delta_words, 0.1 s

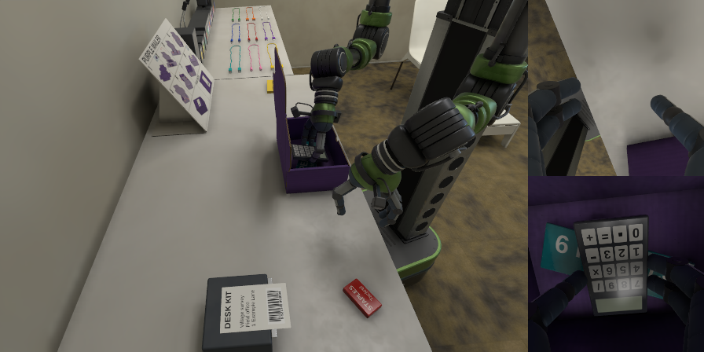R 116 521 663, -20 98 -1, -8 0 100, 57, tips 0 -37 145, 12 37 147, -12 37 147. L 194 487 398, 0 100 0, -96 0 27, 69, tips 0 44 145, 12 -42 146, -12 -42 146. Base. Camera 571, -2 68 73, 100 3 0

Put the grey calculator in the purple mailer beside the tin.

R down 12 away 1 tipaway 0 close 15t500516497i500486498m500486498 L right 0 tipaway 0 open 1t500500500i500499500m500500500 B500500500
